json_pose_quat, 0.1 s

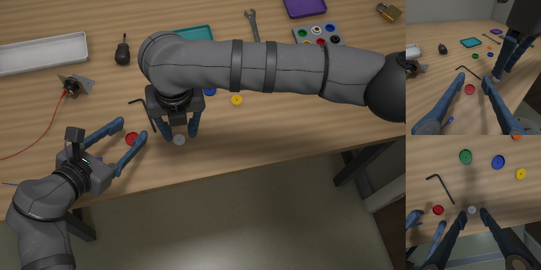R 655 -54 51, -1 0 -100, -55 -83 1, 34. L 721 29 55, 26 -83 -49, -96 -29 -2, 44. Camera 371 136 801, 30 -27 -92, -67 -74 0
{"right": {"position": [0.655, -0.054, 0.051], "rotation": [0.003, 0.957, -0.290, -0.003], "gripper": 0.034}, "left": {"position": [0.721, 0.029, 0.055], "rotation": [0.293, 0.689, -0.521, 0.411], "gripper": 0.044}}

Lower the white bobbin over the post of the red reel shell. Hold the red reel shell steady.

{"right": {"position": [0.657, -0.050, 0.045], "rotation": [-0.001, 0.955, -0.297, -0.002]}, "left": {"position": [0.726, 0.027, 0.048], "rotation": [0.294, 0.700, -0.495, 0.421]}}
